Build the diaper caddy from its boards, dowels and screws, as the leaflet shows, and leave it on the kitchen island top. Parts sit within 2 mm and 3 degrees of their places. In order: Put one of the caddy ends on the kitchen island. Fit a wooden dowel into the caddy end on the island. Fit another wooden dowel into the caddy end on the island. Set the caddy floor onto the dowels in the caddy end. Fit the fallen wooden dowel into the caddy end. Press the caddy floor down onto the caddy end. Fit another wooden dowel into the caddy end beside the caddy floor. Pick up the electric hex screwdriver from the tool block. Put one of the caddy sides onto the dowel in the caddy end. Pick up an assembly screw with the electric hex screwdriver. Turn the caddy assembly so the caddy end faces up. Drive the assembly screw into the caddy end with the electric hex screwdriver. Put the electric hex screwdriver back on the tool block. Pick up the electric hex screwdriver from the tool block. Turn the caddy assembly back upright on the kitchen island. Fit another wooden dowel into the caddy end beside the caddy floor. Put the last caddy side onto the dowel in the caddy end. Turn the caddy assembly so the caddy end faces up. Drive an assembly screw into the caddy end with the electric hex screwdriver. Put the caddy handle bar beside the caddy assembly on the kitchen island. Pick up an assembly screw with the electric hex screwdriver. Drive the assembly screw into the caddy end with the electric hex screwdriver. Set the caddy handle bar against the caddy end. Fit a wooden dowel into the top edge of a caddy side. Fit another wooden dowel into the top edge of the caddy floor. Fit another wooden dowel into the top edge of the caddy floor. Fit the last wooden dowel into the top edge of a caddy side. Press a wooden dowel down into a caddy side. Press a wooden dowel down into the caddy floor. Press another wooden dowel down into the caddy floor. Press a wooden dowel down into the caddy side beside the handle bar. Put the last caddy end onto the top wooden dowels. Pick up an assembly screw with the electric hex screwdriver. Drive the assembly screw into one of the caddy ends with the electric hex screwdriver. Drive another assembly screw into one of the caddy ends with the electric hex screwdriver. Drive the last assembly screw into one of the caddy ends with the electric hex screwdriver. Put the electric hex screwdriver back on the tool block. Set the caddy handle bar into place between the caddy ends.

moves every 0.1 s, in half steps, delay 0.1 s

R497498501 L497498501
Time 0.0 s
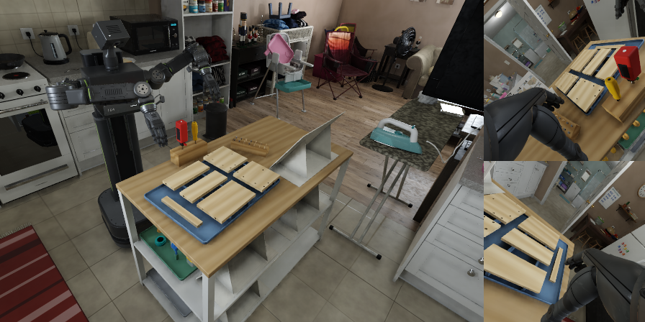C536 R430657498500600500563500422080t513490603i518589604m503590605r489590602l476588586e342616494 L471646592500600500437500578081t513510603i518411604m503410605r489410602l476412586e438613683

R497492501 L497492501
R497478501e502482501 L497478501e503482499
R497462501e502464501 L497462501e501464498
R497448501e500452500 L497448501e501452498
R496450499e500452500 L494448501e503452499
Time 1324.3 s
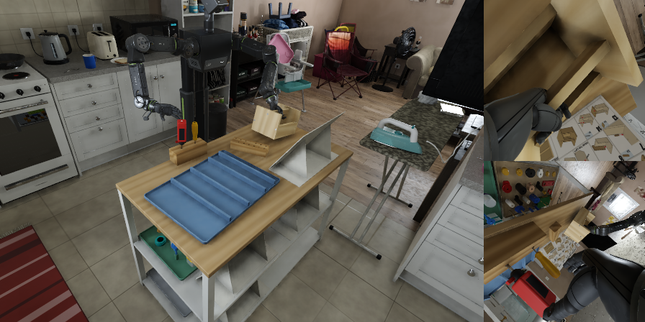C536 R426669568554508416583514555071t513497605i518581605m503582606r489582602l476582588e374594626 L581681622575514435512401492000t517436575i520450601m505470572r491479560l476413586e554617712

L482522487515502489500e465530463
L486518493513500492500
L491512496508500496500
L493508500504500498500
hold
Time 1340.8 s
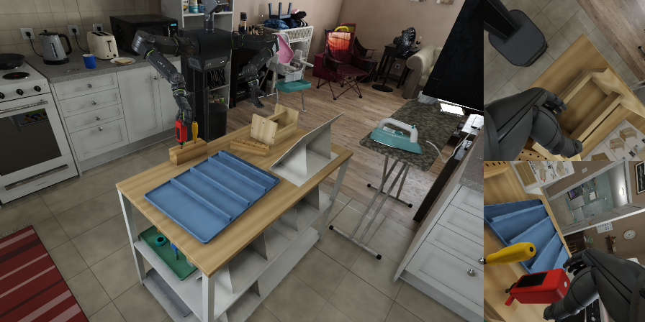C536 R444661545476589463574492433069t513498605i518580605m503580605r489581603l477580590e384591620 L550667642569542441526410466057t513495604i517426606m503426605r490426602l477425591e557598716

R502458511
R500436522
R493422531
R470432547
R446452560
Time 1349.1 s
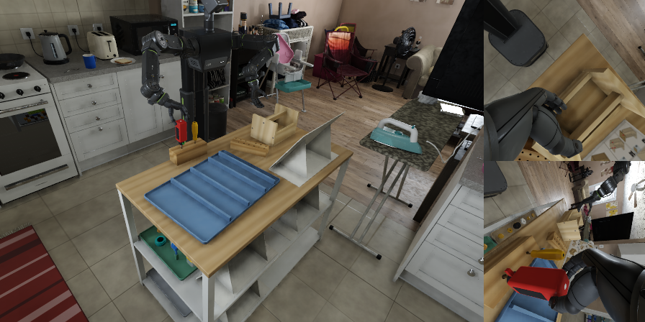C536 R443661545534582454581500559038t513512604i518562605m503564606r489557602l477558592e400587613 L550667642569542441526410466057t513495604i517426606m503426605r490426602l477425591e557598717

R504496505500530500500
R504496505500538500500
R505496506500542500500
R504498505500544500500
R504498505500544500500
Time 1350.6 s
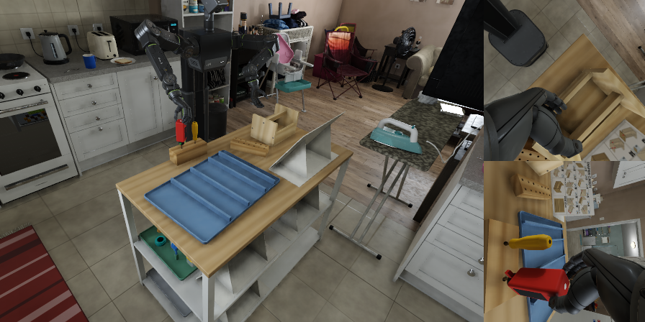C536 R444661545482582446595500469038t513512604i517562605m503564606r489557602l477558592e390579621 L550667642569542441526410466057t513495604i517426606m503426605r490426602l477425591e557598716

R503498502500544500500
R503498502500544500500
R503498502499544502500
R503498502499544502500
R504498501498544499500
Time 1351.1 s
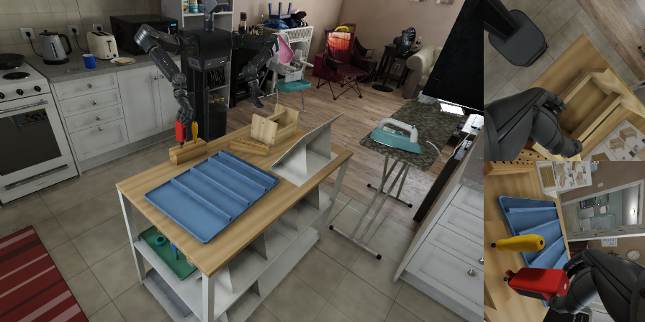C536 R444661545465582454580501440038t513512604i517562605m503564605r489557602l477558592e390583618 L550667642569542441526410466057t513495604i517426606m503426605r490426602l477425591e557598716

R503498499498544499500
R503498499498542499500
R502498501500530500500
Rt500513498m501494498
hold
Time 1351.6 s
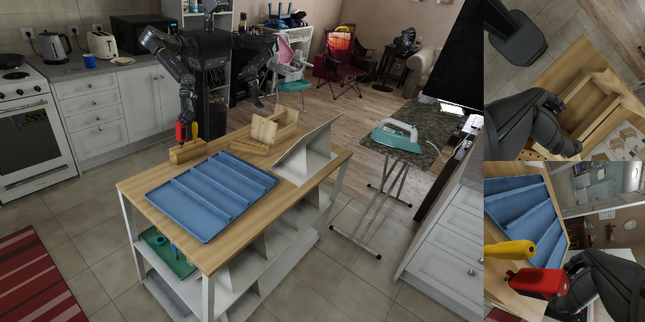C536 R444661545455582465562500421038t513512604i517562605m503564605r489557602l477558592e397583616 L550667642569542441526410466057t513495604i517426606m503426605r490426602l477425591e557598716

hold
Rt500509499i500495499m500495499
Rt500503500i500498500m500498500
Rt500499500i500501500m500501500r500501500l500501500
Rt500499500r500502500l500502500
Rt500498500i500502500m500502500r500503500l500503500
Rt500498500i500503500m500503500r500503500l500503500
Rt500495500i500507500m500506500r500507500l500507500
Rt500491500i500512500m500511500r500515501l500514500
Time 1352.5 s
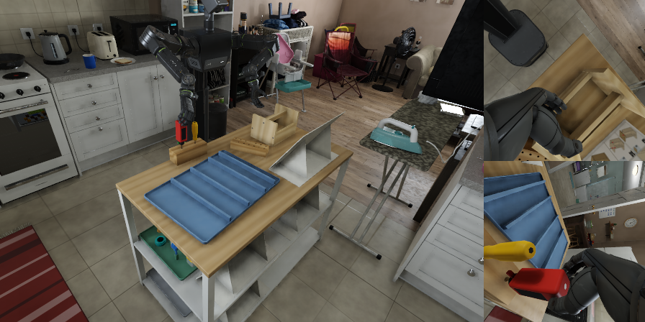C536 R444661545455582465561500421044t513509604i517565605m503567605r489560602l477561592e397583616 L550667642569542441526410466057t513495604i517426606m503426605r490426602l477425591e557598716

Rt500490500i500513500m500512500r500517501l500516499
Rt500493500r500515500
Rt500497500
Rl500503499
hold
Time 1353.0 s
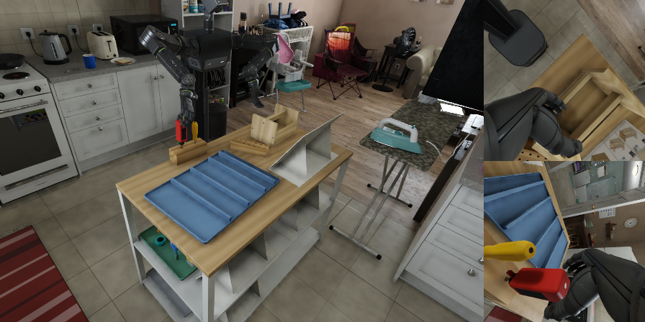C536 R444661545455582465562500421068t513499604i517579605m503579605r489580602l477579590e397583616 L550667642569542441526410466057t513495604i517426606m503426605r490426602l477425591e557598716

Rl500502499
hold
hold
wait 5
R504472508
R508448510499498502500
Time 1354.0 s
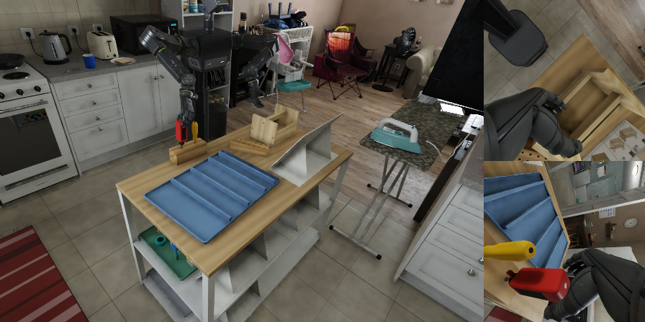C536 R444660545455582465561500421067t513499604i517579605m503579605r489580602l477578590e397583616 L550667642569542441526410466057t513495604i517426606m503426605r490426602l477425591e557598716

R510438510503480507500
R507444507505460511500
R499454504511440512500e479464527
R492460504512430511500
R490456508514428505500
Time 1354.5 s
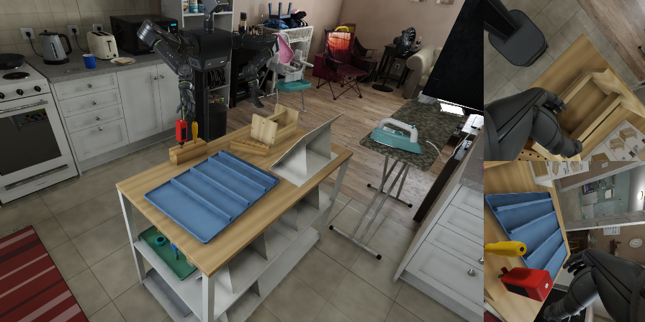C536 R445649546461581457582509443068t513499604i517579605m503579605r489580602l477578590e392576621 L550667642569542441526410466057t513495604i517426606m503426605r490426602l477425591e557599716

R490450510513430499500
R494448515516430494500
R497458522520428489500
R496476524521422488500
R488494521516418487500
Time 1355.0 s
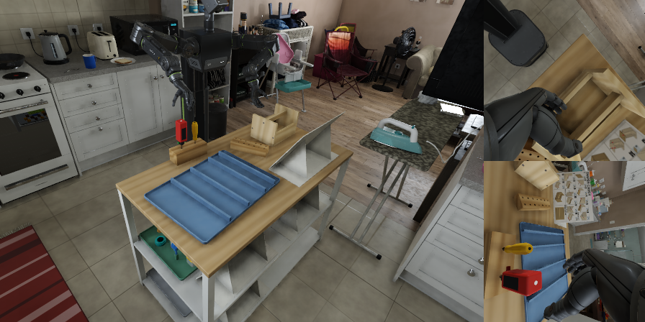C536 R445641549489587453599509493067t513499604i517579605m503579605r489580602l477578590e379588624 L550667642569542441526410466057t513495604i517426606m503426605r490426602l477425591e557599716

R473524508508416488500
R457554495498418492500
R461564490490430490500
R478550492483444486500
R499526497484460484500
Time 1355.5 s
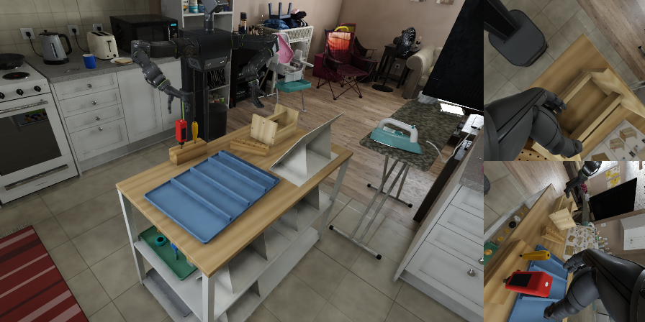C536 R440650547522587455588503547068t513499604i517579605m503580605r489580602l477578590e380601621 L550667642569542441526410466057t513495604i517426606m503426605r490426602l477425591e557599717

R509508501487472486500
R509500504491484492500
hold
hold
hold
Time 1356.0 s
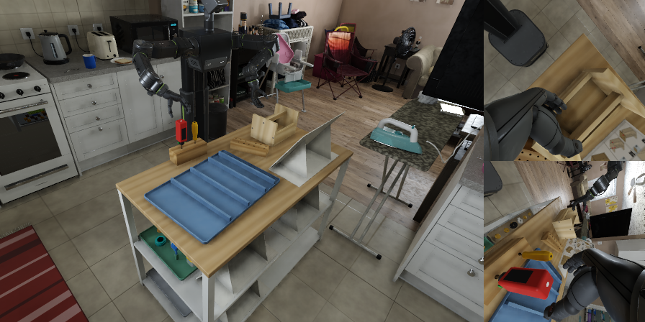C536 R442651547533582453581500558068t513499604i517579605m503580605r489580602l477578590e382601619 L550667642569542441526410466057t513495604i517426606m503426605r490426602l477425591e557599717

hold
hold
hold
R500496507
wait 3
R499508504
R501518503500498500500
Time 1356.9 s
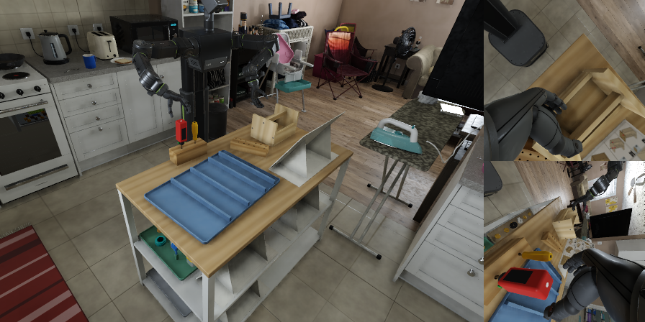C536 R442651547533582453581500558068t513499604i517579605m503580605r489580602l477578590e382601619 L550667642569542441526410466057t513495604i517426606m503426605r490426602l477425591e557599717

R502530501
R503536499
R503536499
R503530499
R502522501
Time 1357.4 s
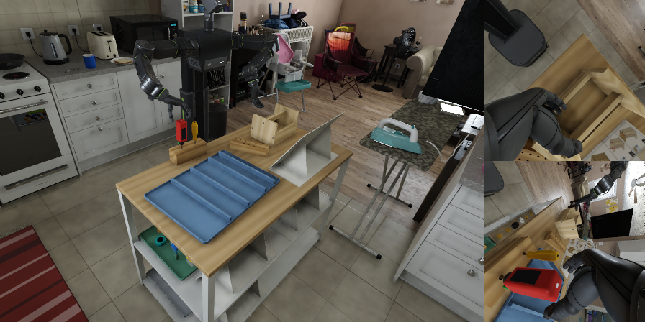C536 R442658546533582454581500559068t513499604i517579605m503580605r489580602l477578590e385601617 L550667642569542441526410466057t513495604i517426606m503426605r490426602l477425591e557599717

R501514503
R501506503
hold
R499498504
hold
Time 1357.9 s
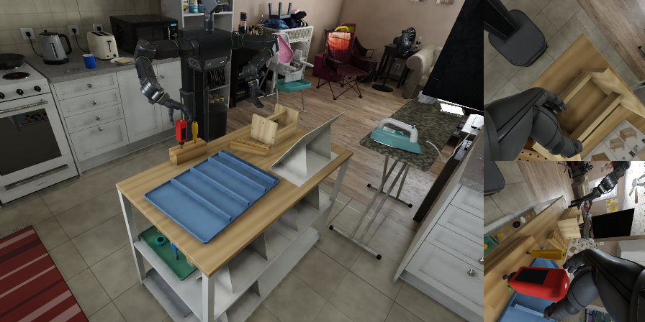C536 R443661546533582454581500559068t513499604i517579605m503580605r489580602l477578590e386601617 L550667642569542441526410466057t513495604i517426606m503426605r490426602l477425591e557598717

hold
Rt500506500i500495500m500494500r500494500l500494501
Rt500511500i500489500m500489500r500489500l500488501
Rt500512500i500488500m500488500r500488500l500488501
Rt500511500i500489500m500488500r500488500l499491499
Ri501497500m500496500r500495500l499499499
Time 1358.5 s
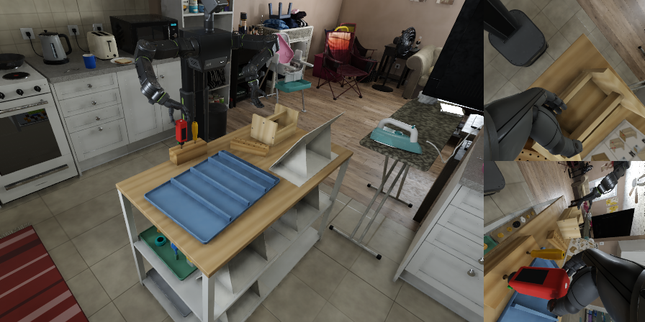C536 R442661546533582454581500559044t513510605i517567605m503567605r489567602l477565592e386601617 L550667642569542441526410466057t513495604i517426606m503426605r490426602l477425591e557599717

Ri500498500r500494500l500499500
Rt500508499i500497499m500498499l500499500
Rt501510498i500495499m500496499
hold
Rt501511498i500493499m500493499r500497500l500497500
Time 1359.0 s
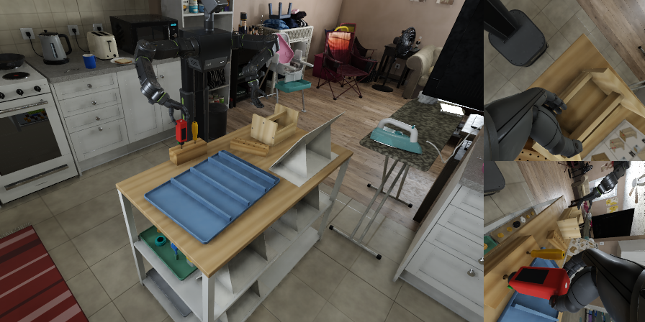C536 R442661546533582454581500559039t513514604i518565605m503567605r489562602l477563592e386601617 L550667642569542441526410466057t513495604i517426606m503426605r490426602l477425591e557599717

hold
hold
R499496504500508500500t500511499
R501496506500514500500
R500498507500520500500
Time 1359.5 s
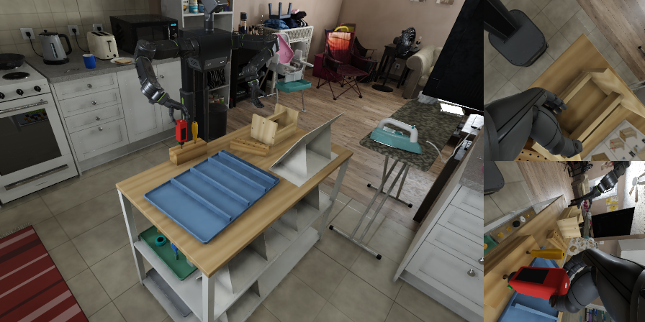C536 R443661546532582452583500556038t513513604i518564605m503566605r489559602l477561592e385601617 L550667642569542441526410466057t513495604i517426606m503426605r490426602l477425591e557598717

R500498507500524500500
R500498507500530500500
R502498508500536500500
R504498508501542498500
R507498507499544497500e466566525
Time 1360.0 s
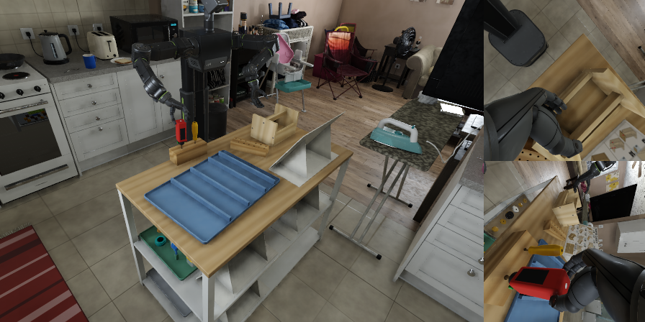C536 R442661546520582447594501535038t513513604i518564605m503566605r489559602l477561592e377608622 L550667642569542441526410466057t513495604i517426606m503426605r490426602l477425591e557599716

R505498506498544499500e474552523
R504498505498544499500e483536517
R504496505500546500500
R504496505500546500500
R504498505500546500500
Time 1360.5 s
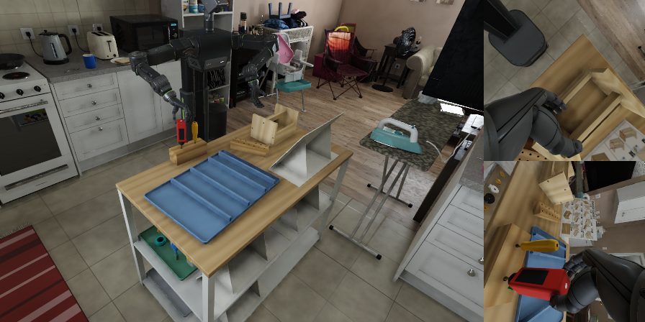C536 R443661546501582443600500503038t512513604i518564605m503566605r489559602l477561592e373617626 L550667642569542441526410466057t513495604i517426606m503426605r490426602l477425591e557598716

R504498505498544499500
R505498503498544499500
R505498503498544499500
R503498502500544500500
R503496502500544500500
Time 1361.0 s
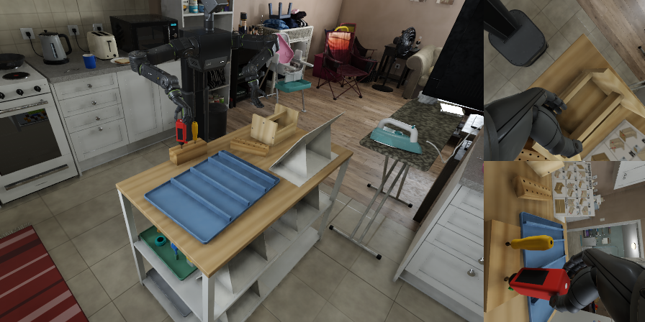C536 R443661546483582445595500470038t512513604i518563605m503566605r489559602l477561592e374615625 L550667642569542441526410466057t513495604i517426606m503426605r490426602l477425591e557598716

R503498502500546500500
R504498501500546500500
R504498501500546500500
R504496501500544500500e542446471
R503496502498544499500
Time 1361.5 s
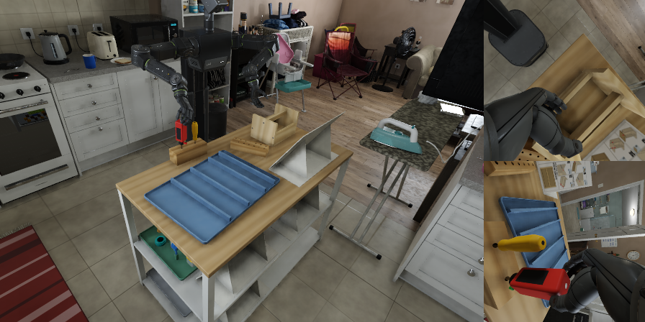C536 R444661546465582454580500440038t513513605i518564605m503566605r489559602l477561592e380605620 L550667642569542441526410466057t513495604i517426606m503426605r490426602l477425591e557598716

R504498501498542499500
R503498502498530499500
hold
hold
hold
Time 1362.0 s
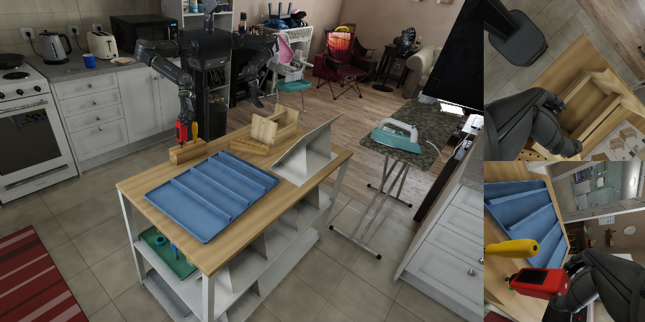C536 R444661546457582461567499426038t513513605i518564605m503566605r489559602l477561592e385600617 L550667642569542441526410466057t513495604i517426606m503426605r490426602l477425591e557599716

hold
hold
hold
R499498502
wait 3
Rt501506499i500497500m500497499
Rt499500500i500499500m500499500
Rt500499500i500501500m500501500r500501500l500501500
Rt500498500i500502500m500502500r500502500l500502500
Rt500498500i500503500m500503500r500503500l500503500
Rt500497500i500503500m500503500r500504500l500504500
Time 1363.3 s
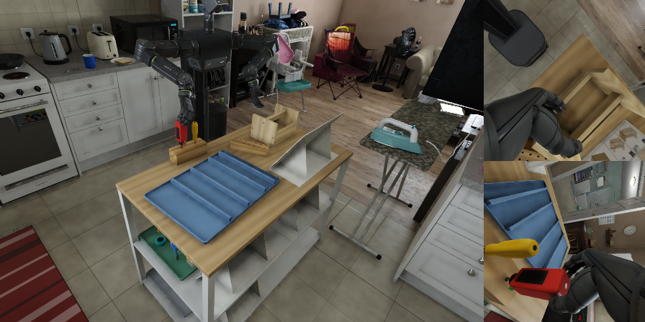C536 R444661546458582461567499426043t513511605i518566605m503568605r489560602l477562592e385600617 L550667642569542441526410466057t513495604i517426606m503426605r490426602l477425591e557599716

Rt500492500i500508500m500508500r500513500l500512500
Rt500488500i500513500m500512500r500516501l500517498
Rt500490500i500511500m500509500r500516500
hold
Rm501501500
